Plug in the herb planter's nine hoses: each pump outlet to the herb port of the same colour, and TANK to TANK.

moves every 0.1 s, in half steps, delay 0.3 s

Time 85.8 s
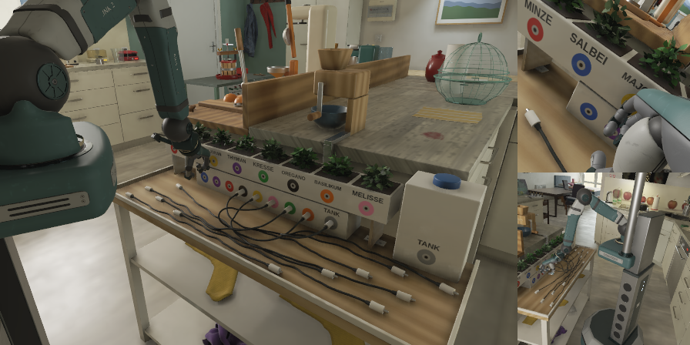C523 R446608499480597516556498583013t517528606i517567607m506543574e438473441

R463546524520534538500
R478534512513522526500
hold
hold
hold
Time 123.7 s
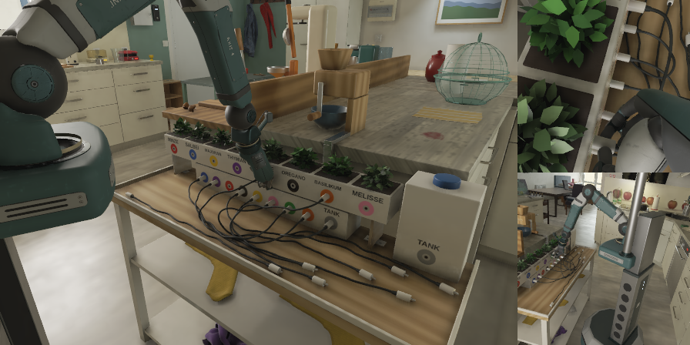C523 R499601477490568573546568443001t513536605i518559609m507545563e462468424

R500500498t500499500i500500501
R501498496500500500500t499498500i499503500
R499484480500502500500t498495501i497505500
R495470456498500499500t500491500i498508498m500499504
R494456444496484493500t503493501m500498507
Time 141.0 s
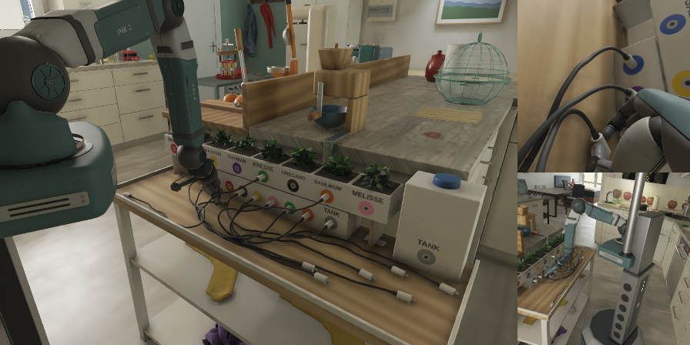C523 R468626488541591501487505599001t520536608i518560609m506545563e448488445

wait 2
Rt502524483i505477485
Rt500508496i501492497
Rt500499500i500501500
Rt500497500i500504500
Rt500494499i499506499m500500501
Rt499492500i499506499m500499505
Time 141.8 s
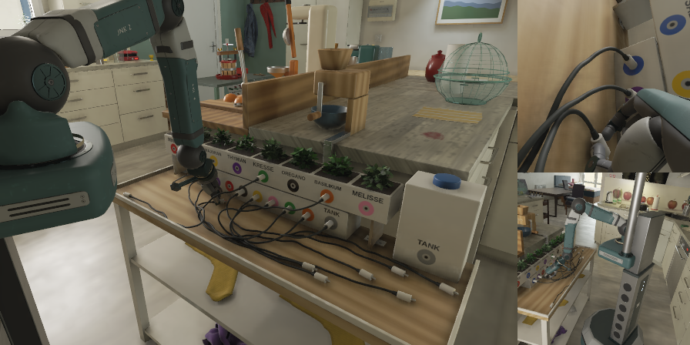C523 R468626488541591501487505599002t520536608i518560609m506545563e448488445

Rt498496499i499503499m500500506
Rt498499499i500499500m500500506
Rt499502499m500500505
Ri500497500m500499505
hold
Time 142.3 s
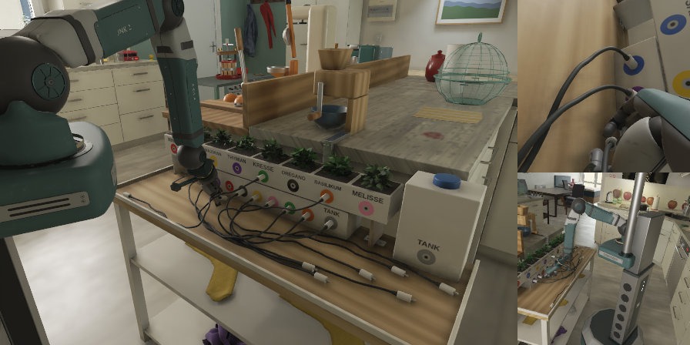C523 R468626488541591500487506599012t519529608i517566608m506545568e448488445

hold
Rm500500501
R498506500501494496500
R496512501500490492500
R496510501500492494500
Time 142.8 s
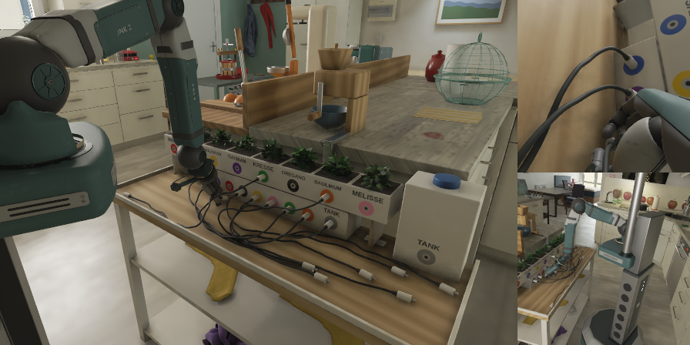C523 R468626488541591500487506599008t518531607i518564608m506544573e448488445

hold
R500502498
Ri500501500
R500502498498498499500
R500498498497492495500
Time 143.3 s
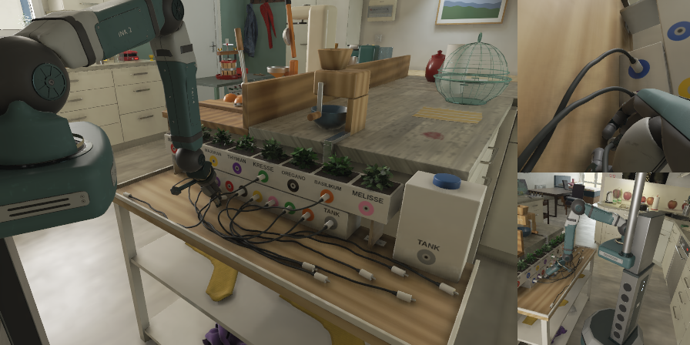C523 R467627489545589503482506598007t518531607i518563608m506544574e447490446

R500494500495486489500
R500492500497482486500
R500492500497482486500
R500492500497482486500
R500492502495484487500
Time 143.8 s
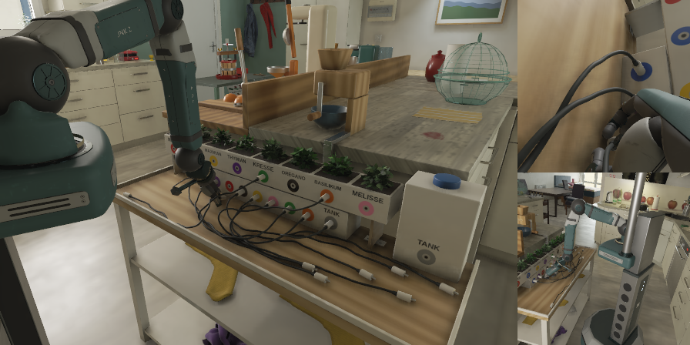C523 R467627488548588504477508597008t518531607i518564608m506544574e447489446

R500496502496490493500
R500498500
hold
hold
hold
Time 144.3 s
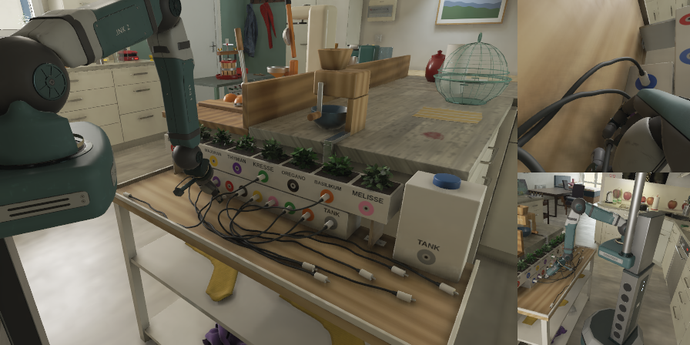C523 R468625489556582508465515592008t518531607i518564608m506544574e446488446

R502492501510502498500
R503486503516504498500
R502488501512504499500
hold
hold
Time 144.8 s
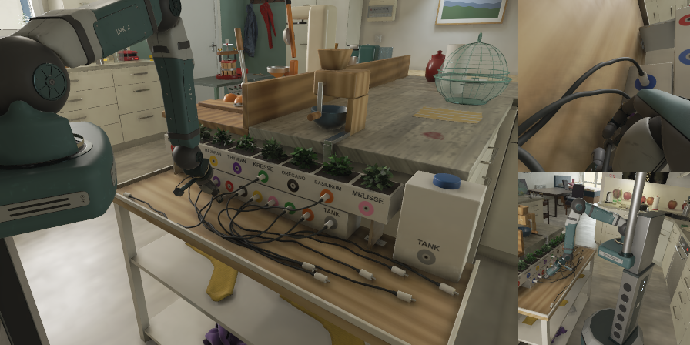C523 R468624489557581511466512593008t518531607i518564608m506544574e446488446

hold
hold
Rt500505499i501495500
hold
Ri500495500
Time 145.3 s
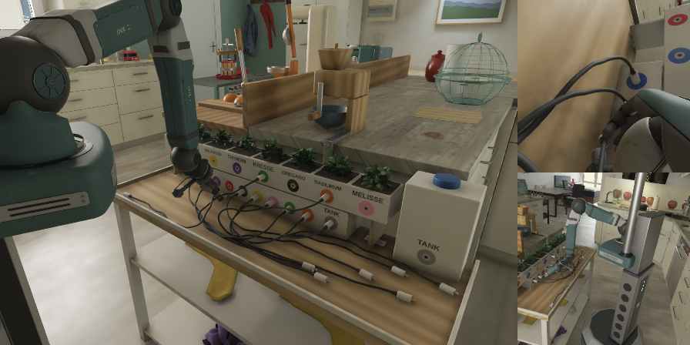C523 R468623489557581513467508594008t518531607i518564608m506544574e446488446

Ri499502500
hold
Rt500501500
Rt500501499i501494498
Rt501511493i503484492m500500498
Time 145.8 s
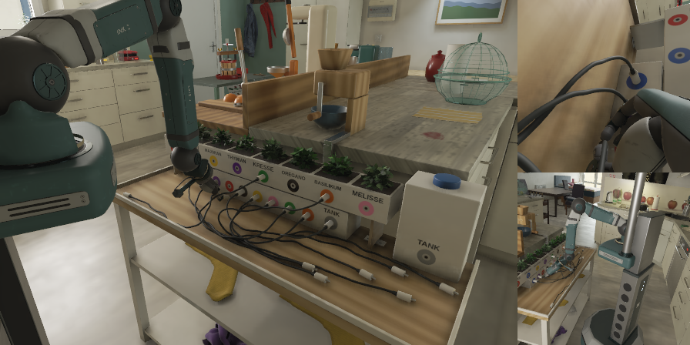C523 R468623489557581513467508594001t518536606i518561608m506544574e446488446

Rt502517489i504479488m500500497
Rt502515491i503484491m500500497
Rm500500497
Rt502515491i503485491m500500497
R499496496t502516490i503484490m500500497
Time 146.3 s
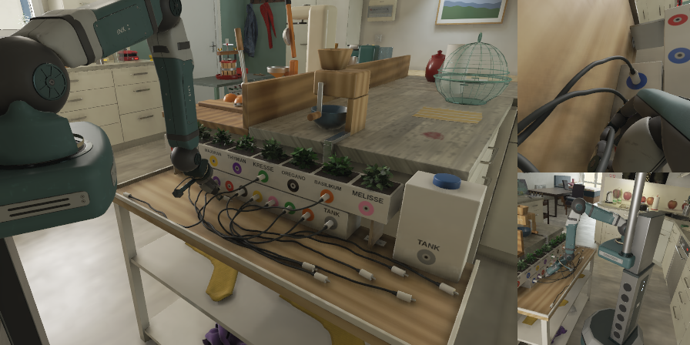C523 R468623489557581513467508594000t519539603i519555605m506544572e446488446

R496486491t501517489i503483489m500500497
R492476484t502518489i504482489m500500497
R489470480t502518488i504481488
R489472482t502519487i504481487
R495486489500500500500t503520486i505480486m500500499
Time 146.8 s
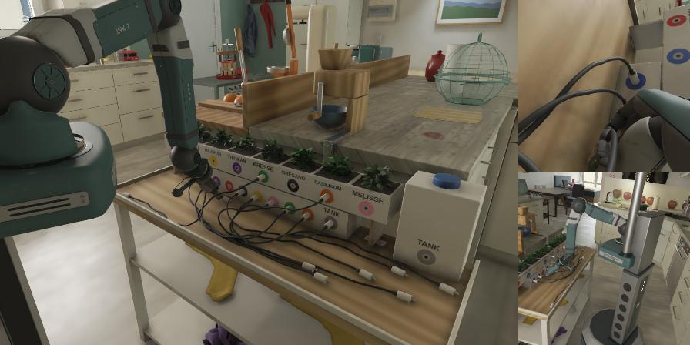C523 R468622489557581513467508594000t519540604i519555606m506544568e446487445

R500496498t503521486
Rt503521485i505479485
Rt503522485
R500496498t503522484i505478484
R498468490t503523484m500501499
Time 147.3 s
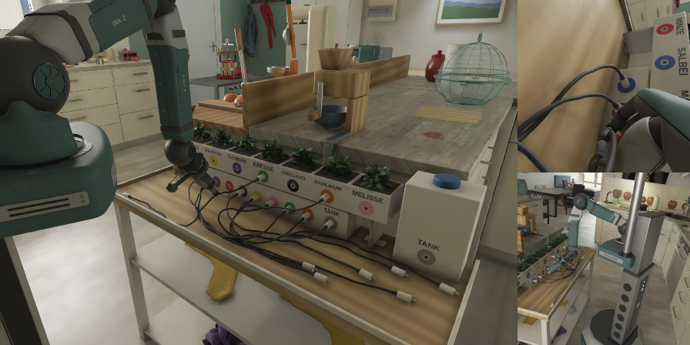C523 R466617485557581513467508594000t519540605i519554607m507544565e445482443

R496434483501500498500t503523483i505477483
R498414476t503524483
R505414470501502498500t503524482i505477482
R524428455501508498500t503525481i505476481
R544444435501514498500i506476481
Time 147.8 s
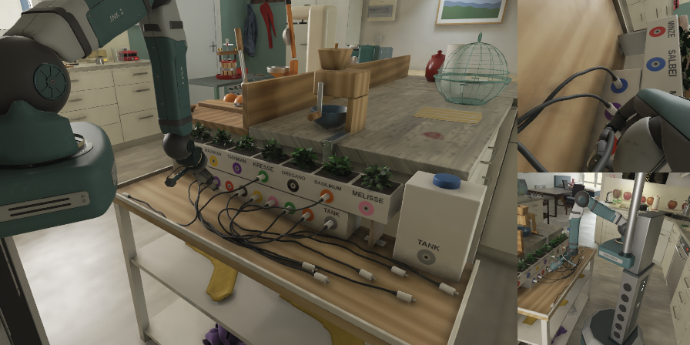C523 R465610484558581514466508594000t519540605i519554607m507545564e444475441

R564466420501520498500i506475480m500500499
R577484413501524498500t504526480
R582498409499528496500t504526479i506475479
R582504407499528496500t504527479
R579510404501530496500t504527478i506474478
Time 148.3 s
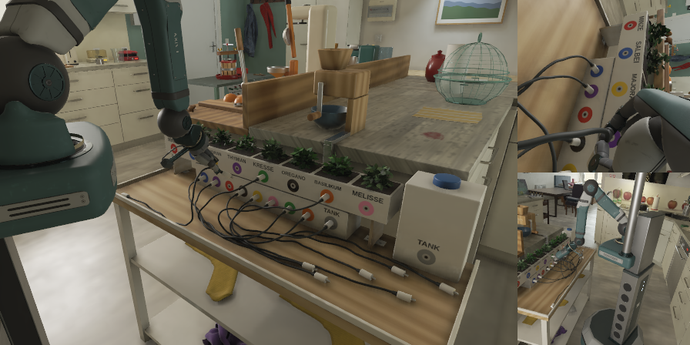C523 R472593470560579510475507597000t519540605i519554607m507545564e446459428

R577516402501530496500
R577520402500530494500
R575524403499530494500i506474478
R572528401499530494500m500500499
R572530400499530494500
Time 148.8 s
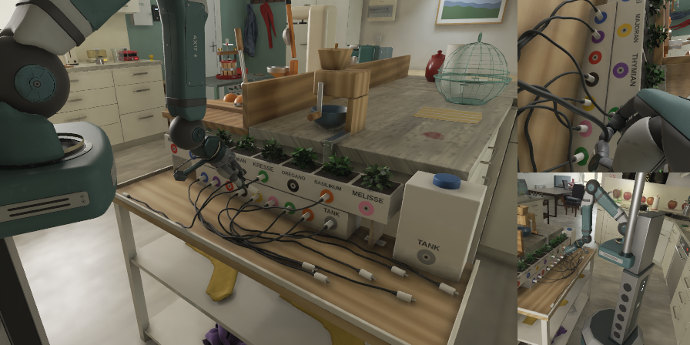C523 R492594446563578495500506600000t519540605i519554607m507545563e461461419

R570530402499530494500
R569530404499528494500
R568532409499526494500
R565534414499526494500
R565534422499524494500
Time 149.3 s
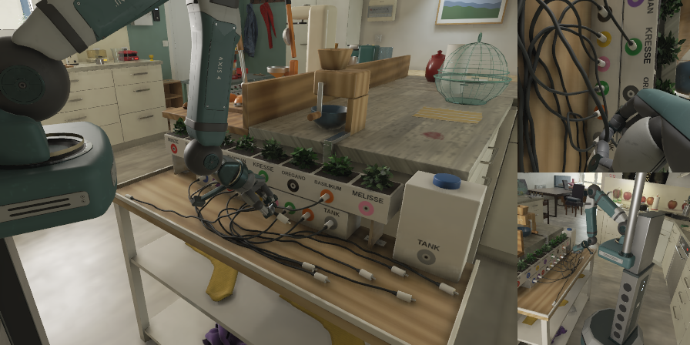C523 R511602418562574476529506595000t519540605i519554607m507545562e481471405

R564534428499520496500
R564534434497518497500
R564536441497516497500
R561536448499514496500
R559536454499512496500
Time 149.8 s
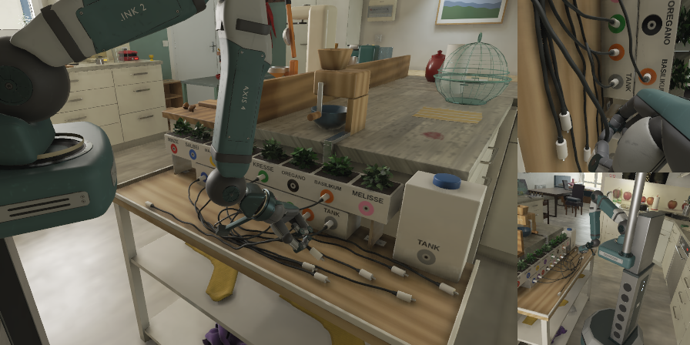C523 R526609399560572464547505588000t519540605i519554607m507545562e491479394

R551534465500510498500
R541532473500506500500
R532530482500504500500
R529528484500504500500
R518518491
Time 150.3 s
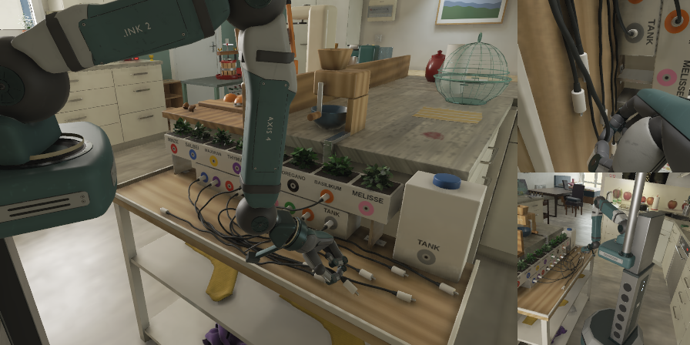C523 R543620385556570455558505581000t519540605i519554607m507545562e498491383

R507506496
hold
hold
hold
Rt503520485i505480485m500500502
